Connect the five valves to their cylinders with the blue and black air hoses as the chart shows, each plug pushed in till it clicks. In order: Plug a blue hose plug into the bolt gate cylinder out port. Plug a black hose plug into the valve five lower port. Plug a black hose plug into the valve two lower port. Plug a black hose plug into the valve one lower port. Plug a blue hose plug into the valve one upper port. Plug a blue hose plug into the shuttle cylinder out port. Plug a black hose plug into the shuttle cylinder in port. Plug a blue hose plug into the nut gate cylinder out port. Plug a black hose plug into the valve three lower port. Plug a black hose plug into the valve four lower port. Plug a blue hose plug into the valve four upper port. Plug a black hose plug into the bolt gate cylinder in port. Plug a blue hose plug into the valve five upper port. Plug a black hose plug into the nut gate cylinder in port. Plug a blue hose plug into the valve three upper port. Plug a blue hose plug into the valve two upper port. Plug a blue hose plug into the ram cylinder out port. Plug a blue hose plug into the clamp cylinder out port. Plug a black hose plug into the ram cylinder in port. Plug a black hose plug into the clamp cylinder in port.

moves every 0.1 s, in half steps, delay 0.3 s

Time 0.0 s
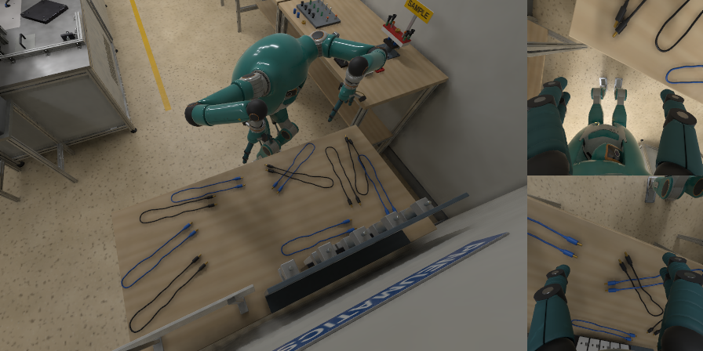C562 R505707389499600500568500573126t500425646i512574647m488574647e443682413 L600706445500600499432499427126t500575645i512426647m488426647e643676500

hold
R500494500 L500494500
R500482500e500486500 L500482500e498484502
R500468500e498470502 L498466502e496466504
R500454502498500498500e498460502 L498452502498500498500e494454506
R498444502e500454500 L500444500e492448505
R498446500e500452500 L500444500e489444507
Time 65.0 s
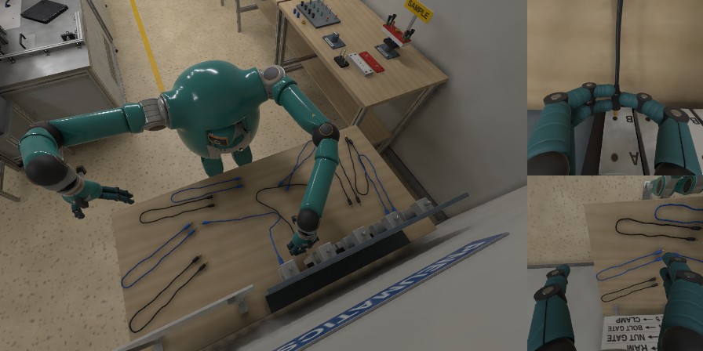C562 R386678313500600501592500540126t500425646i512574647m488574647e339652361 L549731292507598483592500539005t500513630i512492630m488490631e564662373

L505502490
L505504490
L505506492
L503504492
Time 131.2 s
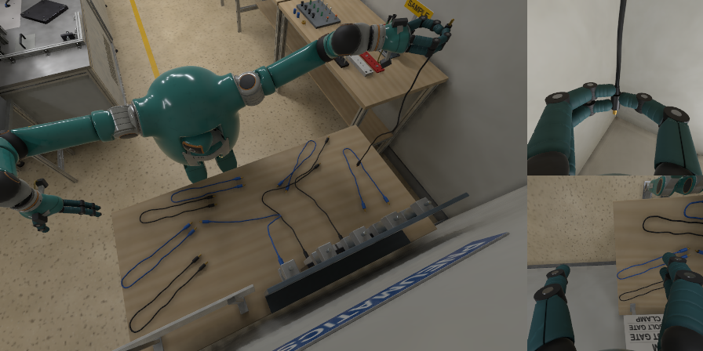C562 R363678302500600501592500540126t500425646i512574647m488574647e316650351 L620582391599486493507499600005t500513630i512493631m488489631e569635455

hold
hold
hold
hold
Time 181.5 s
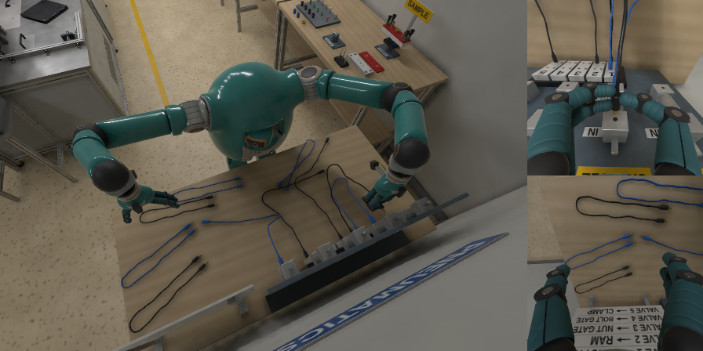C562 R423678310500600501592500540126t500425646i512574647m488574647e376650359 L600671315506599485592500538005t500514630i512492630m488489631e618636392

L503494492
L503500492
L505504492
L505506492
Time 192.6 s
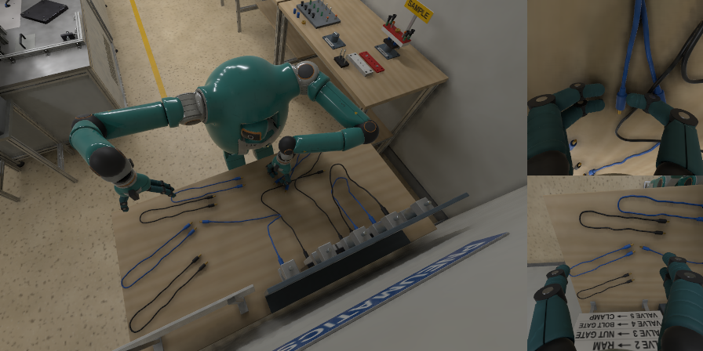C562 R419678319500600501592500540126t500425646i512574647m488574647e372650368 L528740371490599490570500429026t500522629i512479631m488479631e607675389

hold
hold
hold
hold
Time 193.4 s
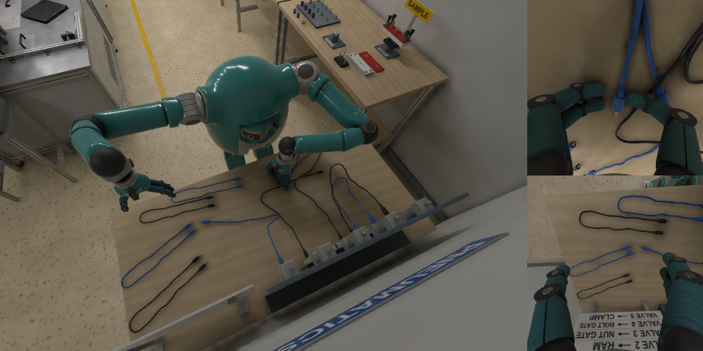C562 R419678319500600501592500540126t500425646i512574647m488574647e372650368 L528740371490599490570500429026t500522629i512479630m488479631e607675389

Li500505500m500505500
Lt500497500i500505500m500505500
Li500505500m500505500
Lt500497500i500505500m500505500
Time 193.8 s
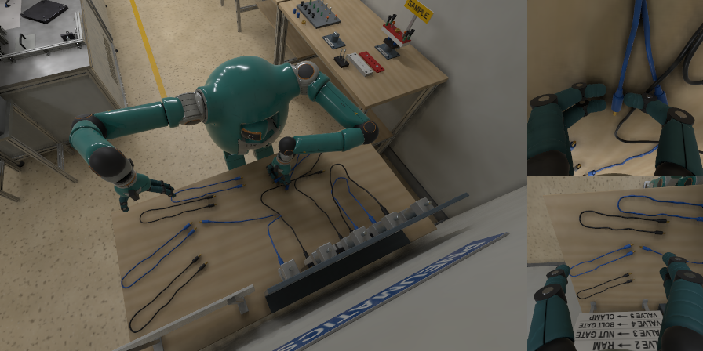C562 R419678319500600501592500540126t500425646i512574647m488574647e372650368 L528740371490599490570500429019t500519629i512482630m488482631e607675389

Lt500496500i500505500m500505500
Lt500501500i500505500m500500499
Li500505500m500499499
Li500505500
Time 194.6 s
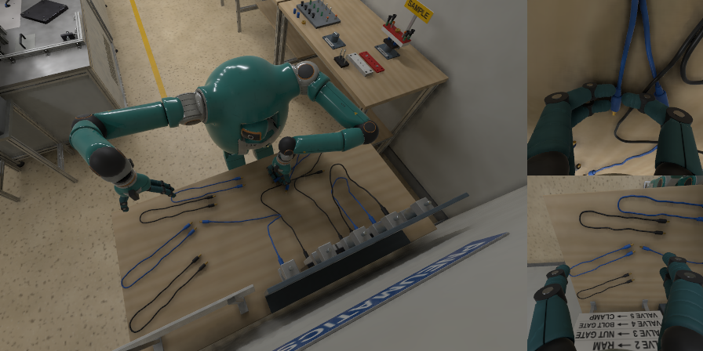C562 R419678319500600501592500540126t500425646i512574647m488574647e372650368 L528740371490599490570500429009t500517630i512493631m488487630e607675389

hold
Lm500513493
L500498500t500485491
L500484500
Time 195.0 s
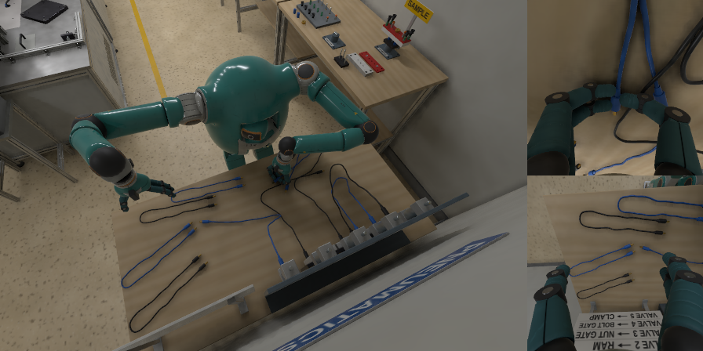C562 R419678319500600501592500540126t500425646i512574647m488574647e372650368 L528740371490599490570500429005t500514629i512493630m488489631e607675389

L500466500
L500444500
L500426500500504500500
L500414498500520500500
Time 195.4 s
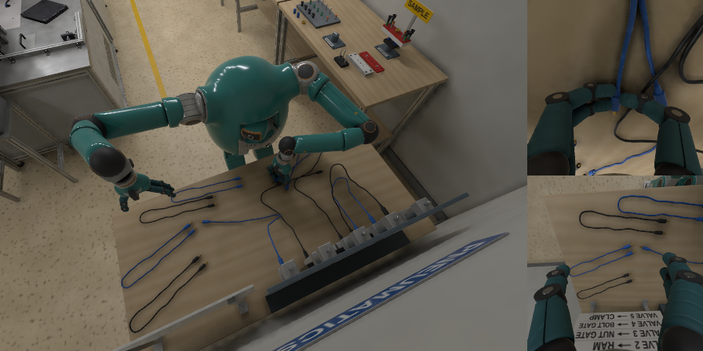C562 R419678319500600501592500540126t500425646i512574647m488574647e372650368 L528739371490599490570500429005t500513629i512493630m488489631e607674389

L500408498500532500500
L500394498502532500500
L500378498502526500500
L500370500500516500500
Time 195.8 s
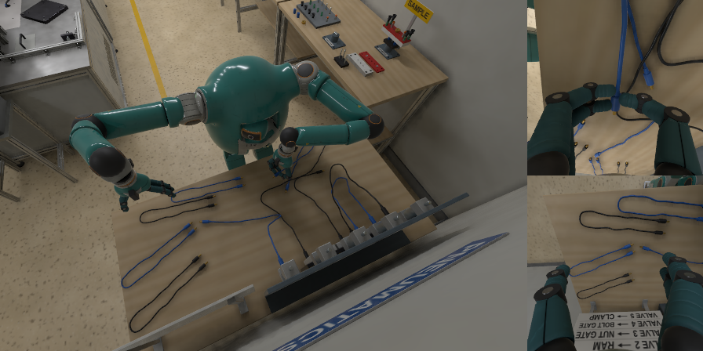C562 R419678319500600501592500540126t500425646i512574647m488574647e372650368 L528722371489599490563499422005t500513629i512493630m488489631e608661389

L500368500
L502368500500502502500e495426518
L506368502495500508500e500432528
L510370507489500521500e523454546
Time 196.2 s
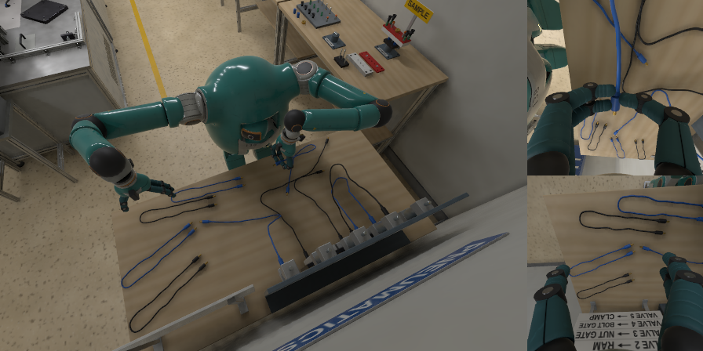C562 R419678319500600501592500540126t500425646i512574647m488574647e372650368 L528699371488599492550500414005t500513629i512493630m488489631e608649390

L513372509482500533500e542474561
L519372509475498544500e557492578
L521374511471494552500e562504590
L521378515466486554500
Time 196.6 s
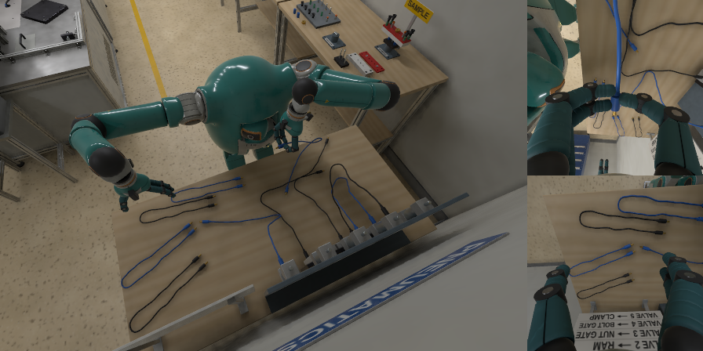C562 R418678319500600501592500540126t500425646i512574647m488574647e372650368 L528670371480597488550500413005t500513629i512493630m488489631e609636397

L521382515465480552500
L521388517465476550500
L521398515463476550500
L521400515459480549500e529520602
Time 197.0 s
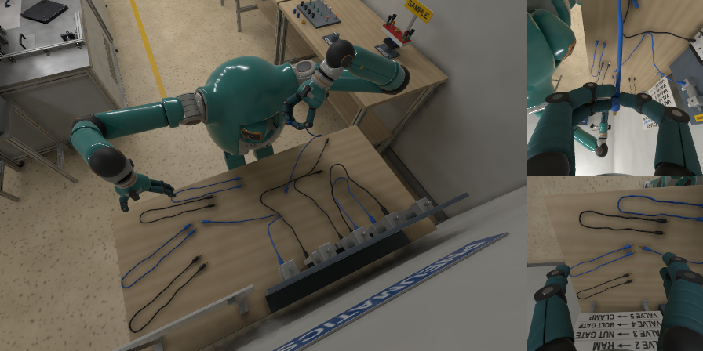C562 R419678319500600501592500540126t500425646i512574647m488574647e372651368 L532643374449580467554500416005t500513629i512493630m488489631e622636415

L523400516459486547500e524524598
L525402518465492538500e512516569
L527408518474498526500e506510538
L531420520483500517500
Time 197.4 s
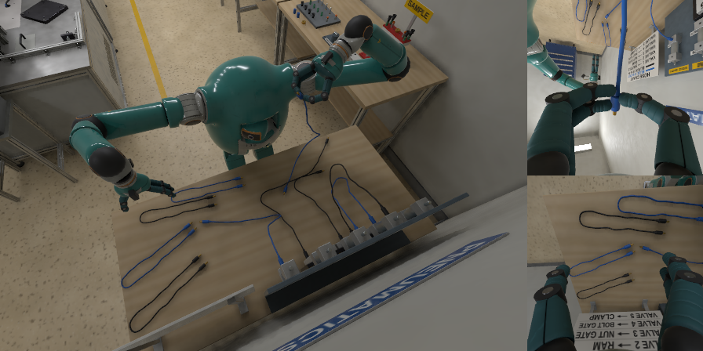C562 R419678319500600501592500540126t500425646i512574647m488574647e372650368 L537615377433538436569499427005t500513629i512493630m488489631e630640441

L537440522491500509500
L537466522496500504500
L533486522498500502500
L521496513500500502500
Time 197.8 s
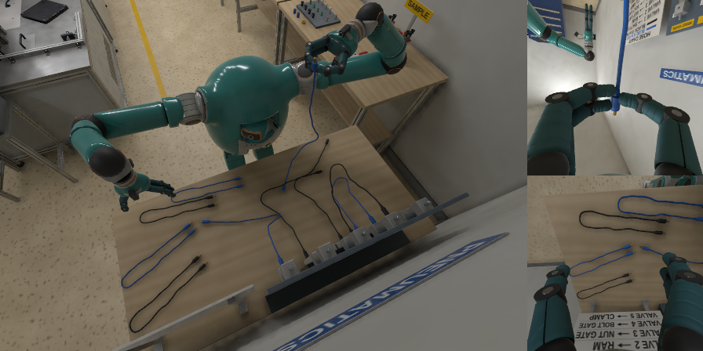C562 R419678319500600501592500540126t500425646i512574647m488574647e372650368 L543597381430514430570500429005t500513629i512493630m488489631e631642447

hold
hold
hold
hold
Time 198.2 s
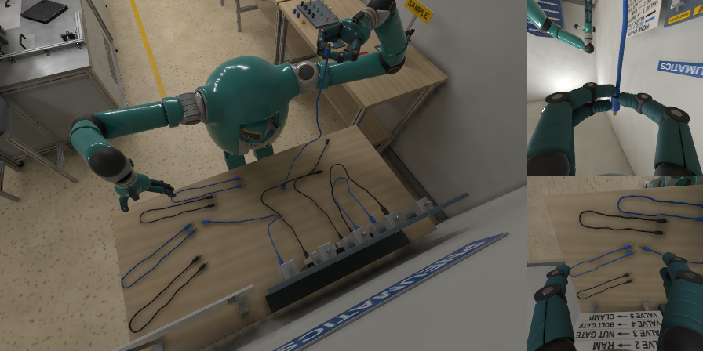C562 R419678319500600501592500540126t500425646i512574647m488574647e372650368 L549593385430512430570500429005t500513629i512493630m488489631e631644450

L516514497502498498500
L534528496504494496500
L555540494507486492500
L569550492511478491500
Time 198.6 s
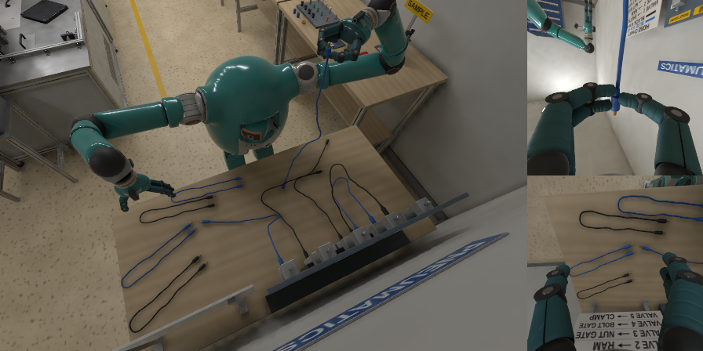C562 R419678319500600501592500540126t500425646i512574647m488574647e372650368 L549594385430512430570500429005t500513629i512493630m488489631e632645450

L585560490511472493500
L597570488511472491500
L605574485523478483500
L605572483538486474500
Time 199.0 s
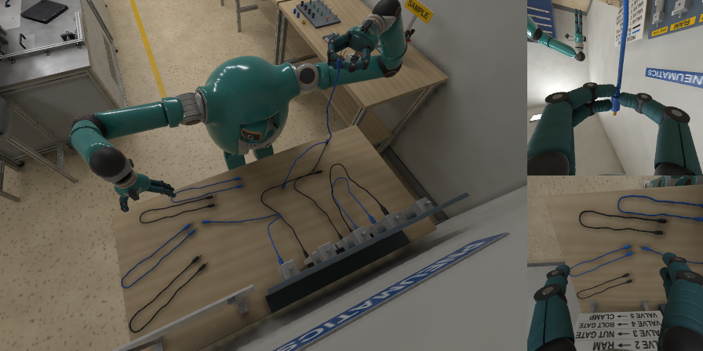C562 R419678319500600501592500540126t500425646i512574647m488574647e372650368 L560602384437519424577500436005t500513629i512493630m488489631e633651453

L601574481544494473500
L598580474542498475500e495472522
Re500500500 L591588464533496480500e499494514
L581592455525490486500
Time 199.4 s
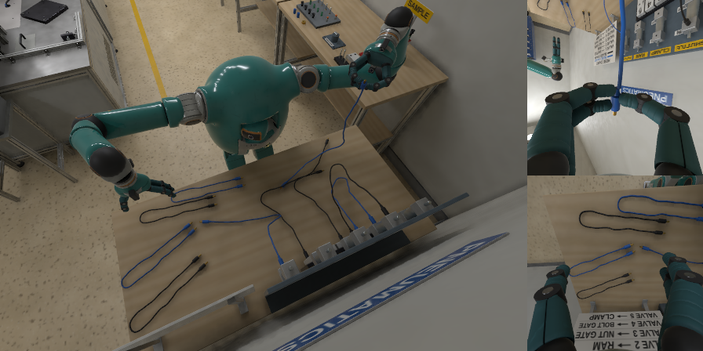C562 R419678319500600501592500540126t500425646i512574647m488574647e372650368 L582617381453537420586500449005t500513629i512493630m488489631e634660455

L566600442525480488500
L552592437525470486500
L542598433529466486500
L535596428531464488500
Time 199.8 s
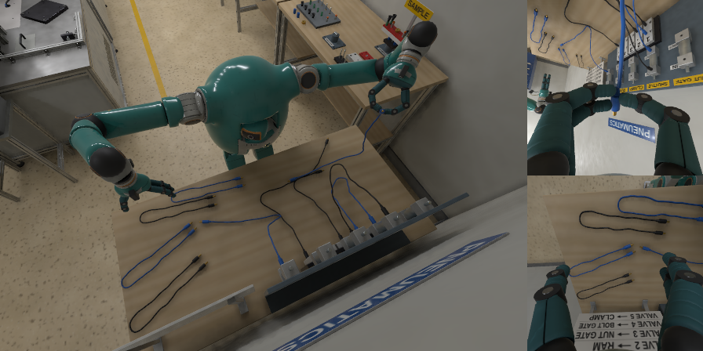C562 R419678319500600501592500540126t500425646i512574647m488574647e372650368 L602637374462562432588501452005t500513630i512493630m488489631e634660457

L531590428535460490500
L529586428541456493500
L524576433542450497500
L520568441542446499500
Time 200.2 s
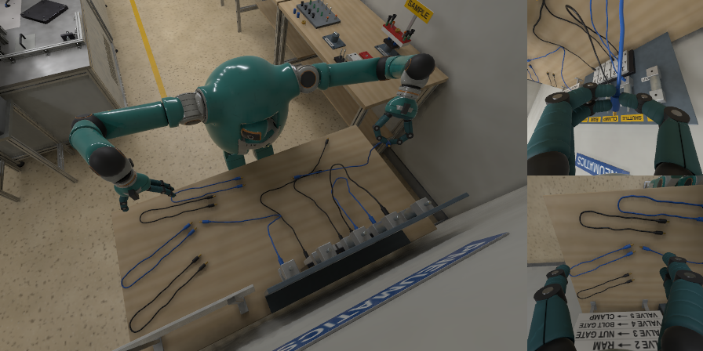C562 R419678319500600501592500540126t500425646i512574647m488574647e372650368 L613660358486581443597500476005t500513630i512493630m488489631e634656448

L518562445538444500500e474494402
L517560447532444504500e471480416
L519550453524450506500e474484434
L519544459516460505500
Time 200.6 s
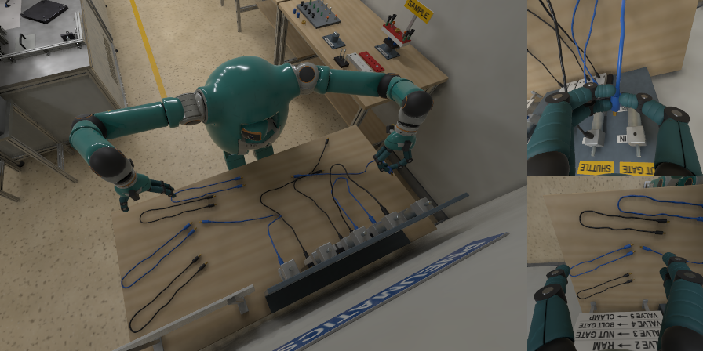C562 R419678319500600501592500540126t500425646i512574647m488574647e372650368 L618675346501594466600501508005t500513630i512493630m488489631e632659429

L519540457508478503500
L521538453502492500500
L519532457
L516520465
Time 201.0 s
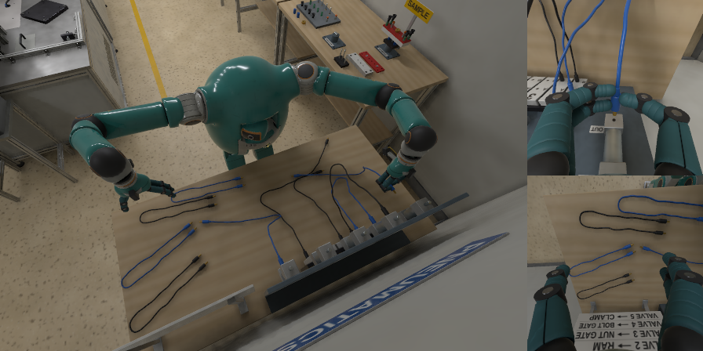C562 R419678319500600501592500540126t500425646i512574647m488574647e372650368 L622687337506599487590500543005t500513630i512493631m488489631e626657414

L509508479
hold
hold
hold
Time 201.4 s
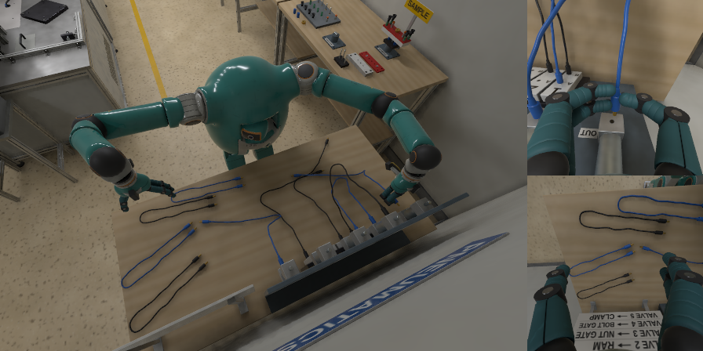C562 R419678319500600501592500540126t500425646i512574647m488574647e372650368 L626693328506599488589500546005t500513630i512493631m488489631e622659406

hold
hold
hold
L500498498500502500500
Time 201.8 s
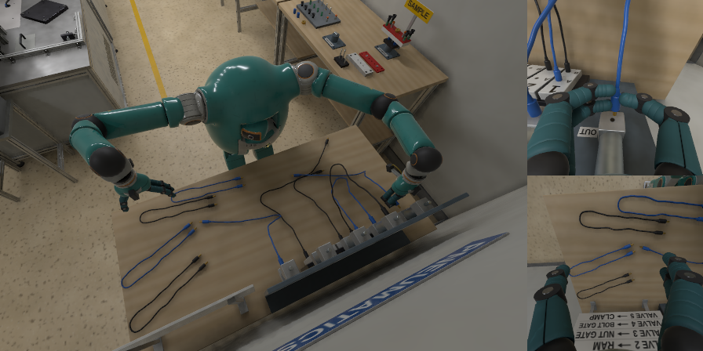C562 R419678319500600501592500540126t500425646i512574647m488574647e372650368 L626694327507599488589500546005t500513630i512493631m488489631e622659405

L502494494502504500500
L503492492504506502500
L501492492506508502500
L503498492
L505502492
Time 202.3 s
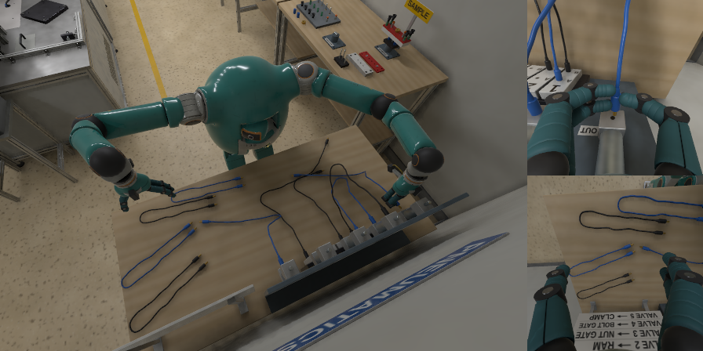C562 R419678319500600501592500540126t500425646i512574647m488574647e372650368 L627693326506599489590500544005t500513630i512493631m488489631e620658404

L505506492
L505506492
L505504492
L505502490
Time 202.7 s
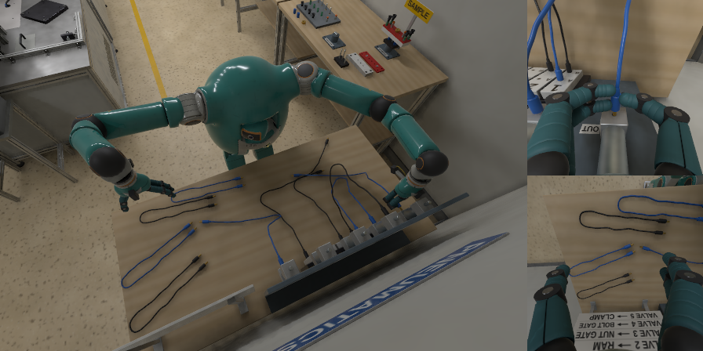C562 R419678319500600501592500540126t500425646i512574647m488574647e372650368 L628693324505599491591500542005t500513630i512493631m488489631e619658401

L507500488
L507500488t500485490i500512492
L507500486
L507502484
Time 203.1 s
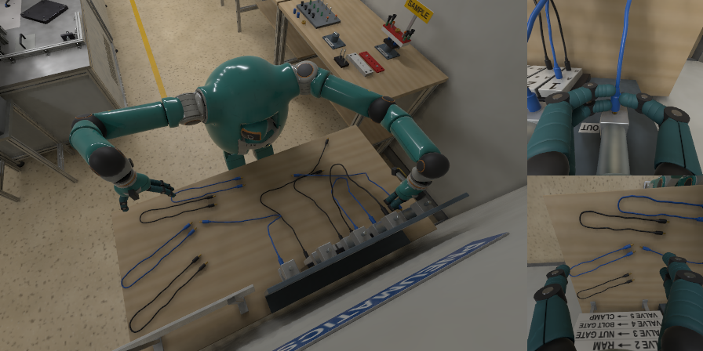C562 R418678319500600501592500540126t500425646i512574647m488574647e372650368 L628693323505599491591500542005t500513630i512493631m488489631e618657400

L509502483
L509500483
L509500481
L511502479
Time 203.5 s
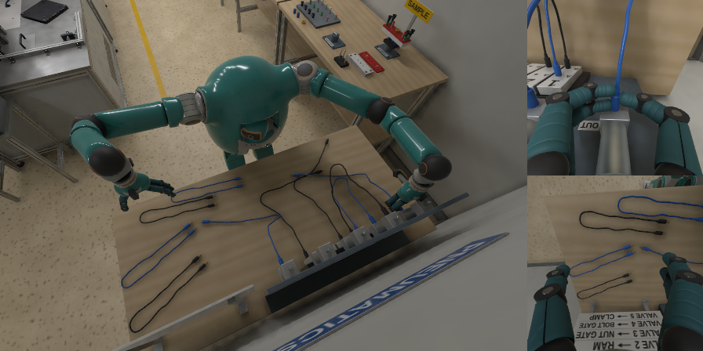C562 R418678320500600501592500540126t500425646i512574647m488574647e372650368 L629693321505599491591500542005t500513630i512493631m488489631e616657397

L502502498500500500500
hold
hold
hold
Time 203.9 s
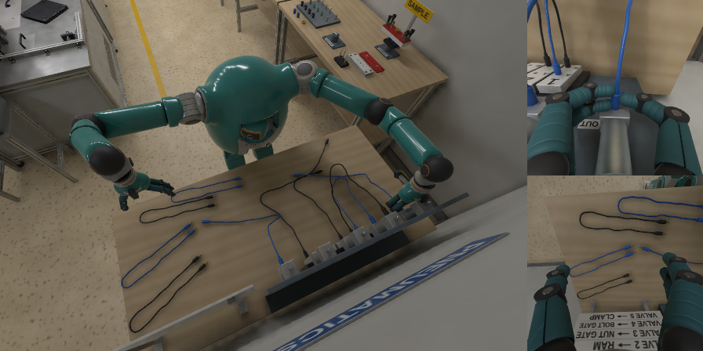C562 R418678320500600500592500540126t500425646i512574647m488574647e372650368 L629693321505600491591499542005t500513630i512493631m488489631e614656396

hold
hold
L500502500498500500500
L500502502
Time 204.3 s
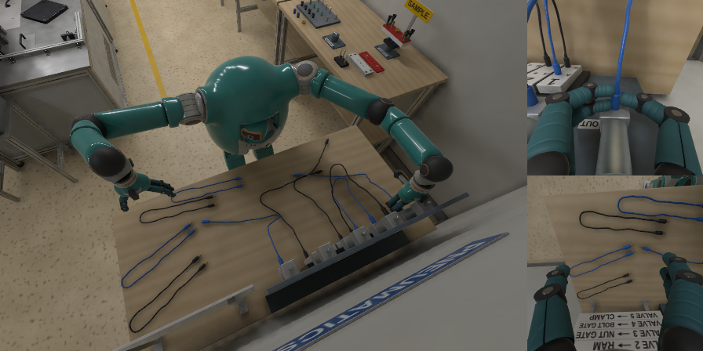C562 R418678319500600501592500540126t500425646i512574647m488574647e372650368 L629693321505600491591499542005t500513630i512493631m488489631e615657397

L500502504
hold
hold
L500502500i500512493
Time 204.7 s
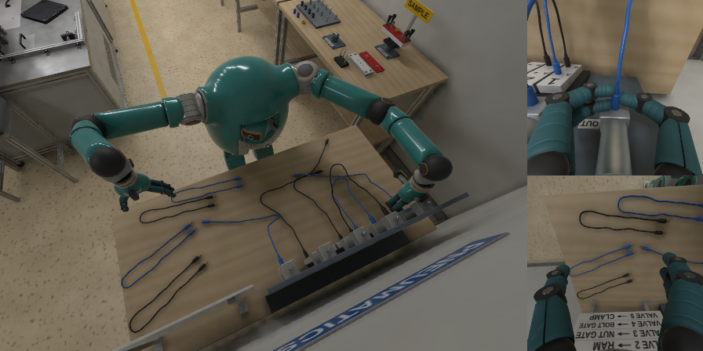C562 R419678319500600501592500540126t500425646i512574647m488574647e372650368 L629693321505599490591500542005t500513630i512493631m488489631e616657398

Lt500490493i500507495m500509494
L500500500t500499498i500497498m500500498
L500496502t500505501i500490500m500494500
L497476508t500506501i500489500m500493500
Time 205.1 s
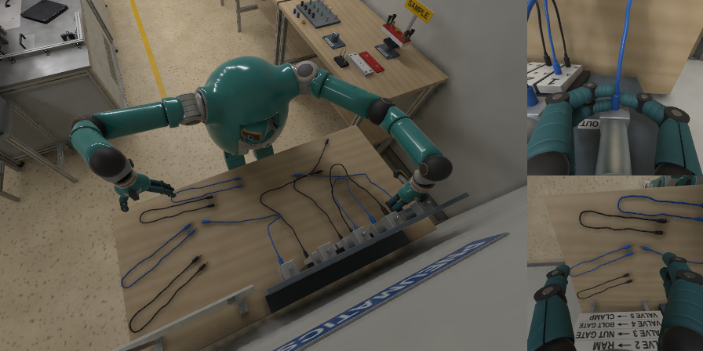C562 R419678319500600501592500540126t500425646i512574647m488574647e372650368 L629693321505599490591500542005t500513630i512493631m488489631e616657398

L491454515t500506500m500493500
L474436522500492500500t500503500i500497501m500497500
L456424525500486498500t500501500e505452518
L438414528500478498500e500428524
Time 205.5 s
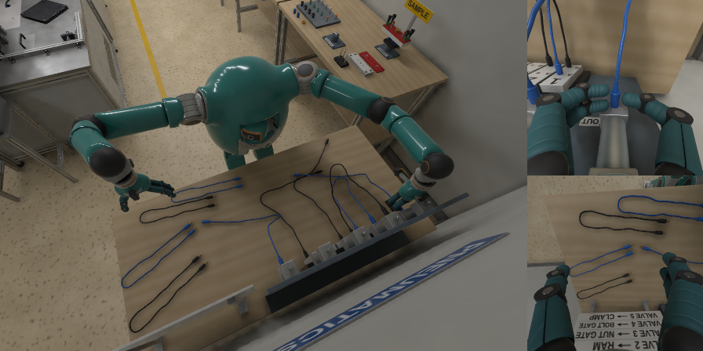C562 R419678319500600501592500540126t500425646i512574647m488574647e372650368 L629690322505599490591500542017t500518630i512484630m488484631e616656398

L426412533500472500500t500499500e494414524
L411424536500468500500e490416527
L403452540502464500500e488430525
L397496541502460500500e495458520
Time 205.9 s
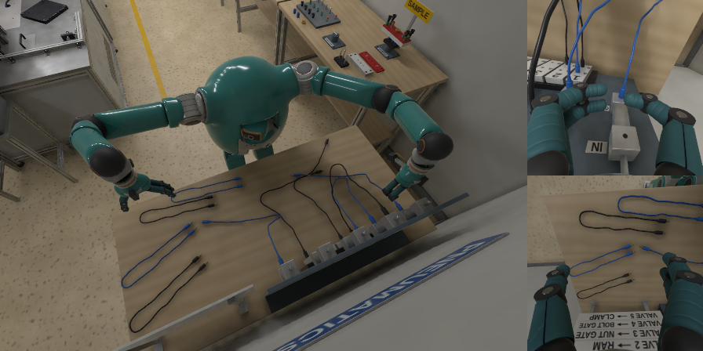C562 R419678319500600501592500540126t500425646i512574647m488574647e372650368 L618673328507599491585499553021t500520630i512482631m488482631e617646402

L397538541502460500500e501488510
L397568541504458500500
L399568540502456500500
L401570538502456500500
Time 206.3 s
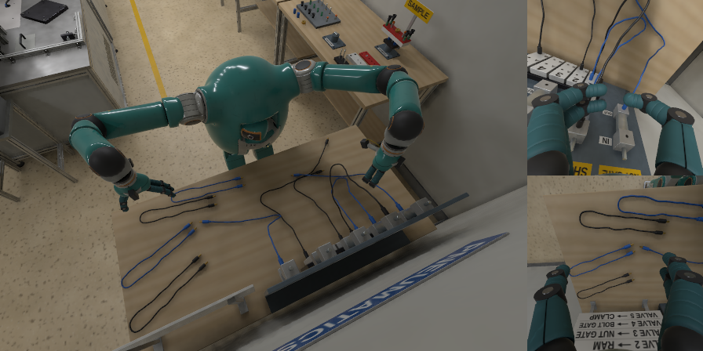C562 R418678319500600501592500540126t500425646i512574647m488574647e372650368 L597667337511599493568497574020t500519630i512482631m488482631e615631407

L399570540502456500500
L399570540502456500500
L401572540504456500500e471510458
L401570538504456500500e463508453
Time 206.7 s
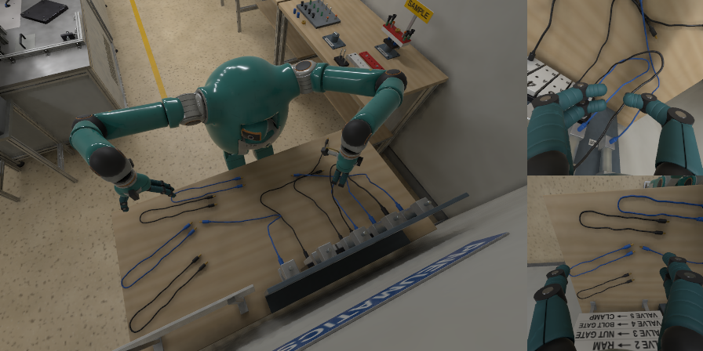C562 R419678319500600501592500540126t500425646i512574647m488574647e372650368 L576681345514599499541496591020t500519630i512482631m488482631e615634405

L401570540502458500500
L401570540502460500500
L403570538502462500500
L407566536502466502500e447538446
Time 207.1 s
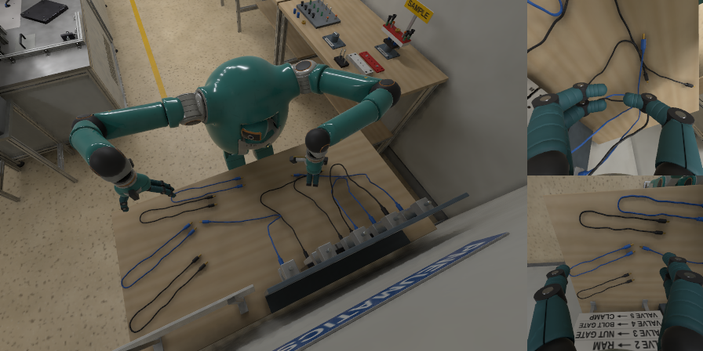C562 R419678319500600501592500540126t500425646i512574647m488574647e372650368 L552698355514599506507493600020t500519630i512482631m488482631e606636393

L411562536502470502500
L420556533502476502500
L428550529500480500500
L442542524500488500500
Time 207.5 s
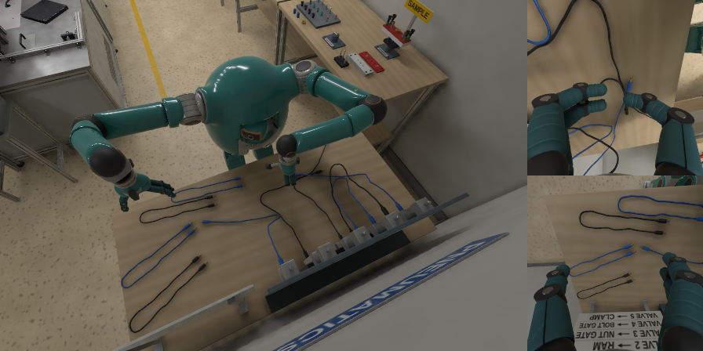C562 R419678319500600501592500540126t500425646i512574647m488574647e372650368 L534711362513599510484492598020t500519630i512482631m488482631e597641384

L455532519
L473518510500498502500
hold
hold
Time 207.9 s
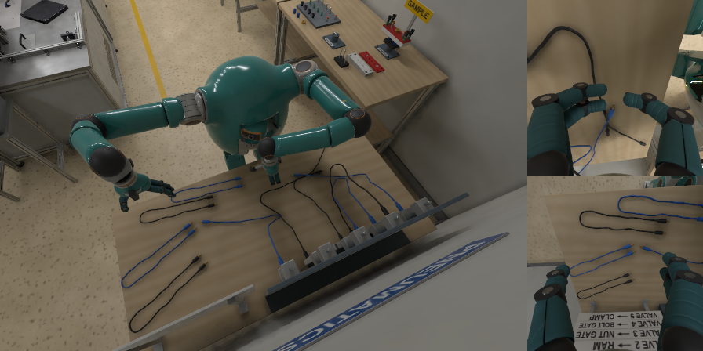C562 R419678319500600501592500540126t500425646i512574647m488574647e372650368 L519721368512599512472492596020t500519630i512482631m488482631e586648376

hold
B500499500
B500496500
B500492500
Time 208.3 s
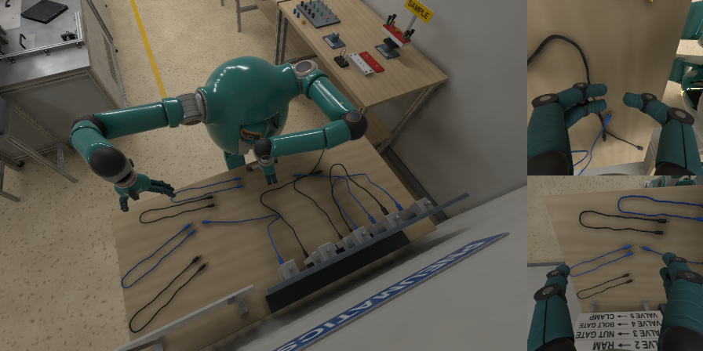C562 R419678319500600501592500540126t500425646i512574647m488574647e372650368 L517723369511599512472492596020t500519630i512482631m488482631e583649374

B501487500
B501482500
B501478500
B501475500
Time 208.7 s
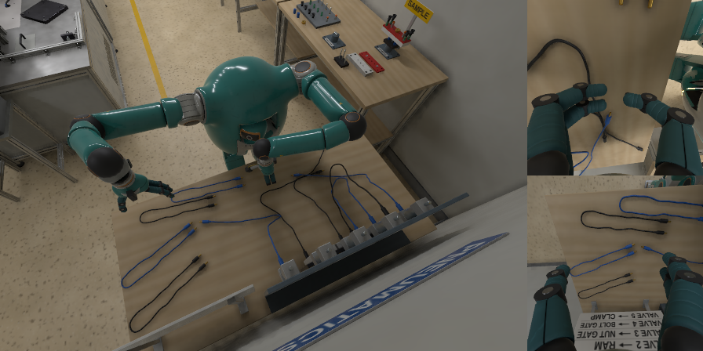C562 R416678318500600501592500540126t500425646i512574647m488574647e369650366 L515723368511599512472492596020t500519630i512482631m488482631e580649373

B501472500
B501469500
B502466500
B502465500
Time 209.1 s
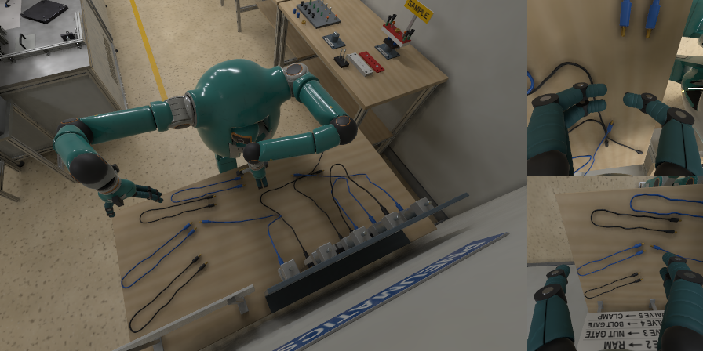C562 R406678313500600501592500540126t500425646i512574647m488574647e359650362 L505723363511599512472492596020t500519630i512482631m488482631e571649368

B502463500
B502462500
B502462500
B502462500
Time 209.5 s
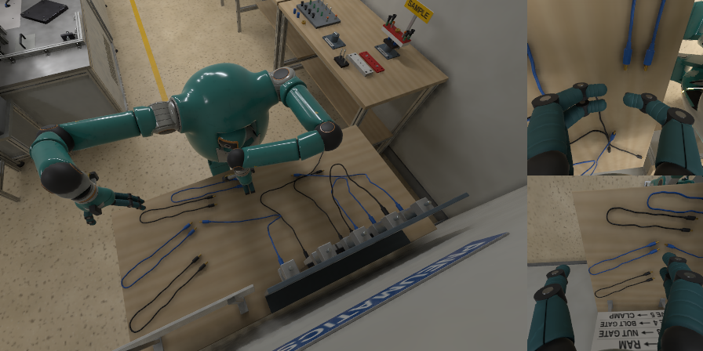C562 R395678307500600501592500540126t500425646i512574647m488574647e349650357 L493723357511599512472492596020t500519630i512482631m488482631e561649363

L500502500 B502463500
B501464500
B501466500
B502468500
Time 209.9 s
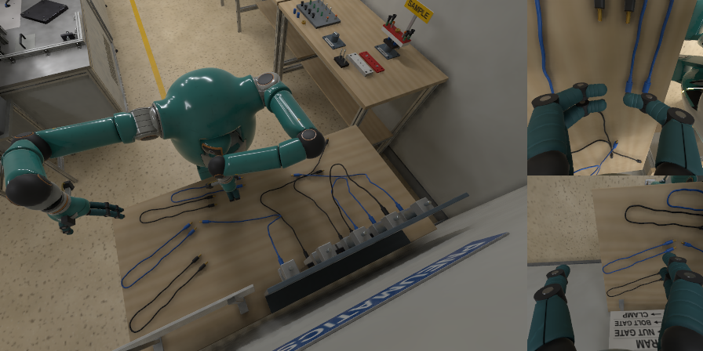C562 R380678300500600501592500540126t500425646i512574647m488574647e335650349 L479723349511599512472492596020t500519630i512482631m488482631e546649356

B502470500
B501473500
B501477500
B501482499
